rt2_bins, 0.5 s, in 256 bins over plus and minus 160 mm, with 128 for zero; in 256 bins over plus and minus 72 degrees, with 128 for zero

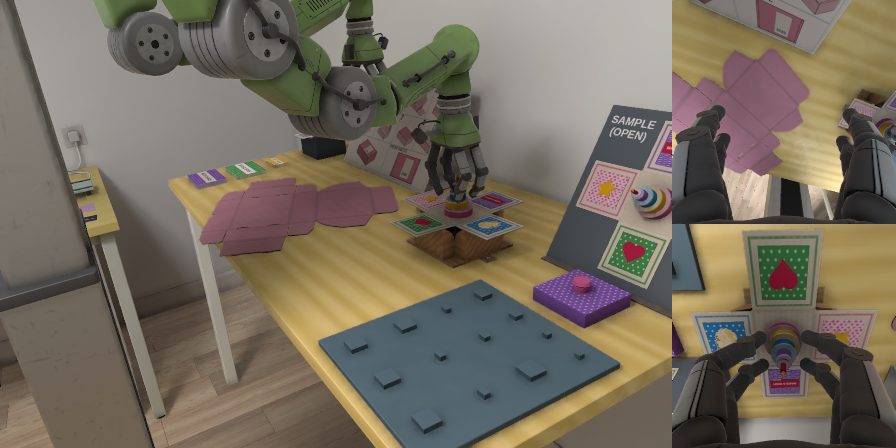R 576 -37 118, 2 0 -100, 1 100 0, 37, tips 19 -26 146, 18 27 146, -18 27 146, -18 -27 146. L 576 273 249, 0 0 -100, 31 -95 0, 126, tips 18 74 147, 18 -74 147, -18 -74 147, -18 74 147. Base. Camera -49 -779 476, 40 83 -39, 87 -48 -10

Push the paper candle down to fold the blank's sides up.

0 141 128 162 128 106 127 207 128 132 128 128 124 128 128 125 128 128 132 128 128 128 128 128 128 128 0 128 128 128 128 128 128 128 128 128 128 128 128 128 128 128
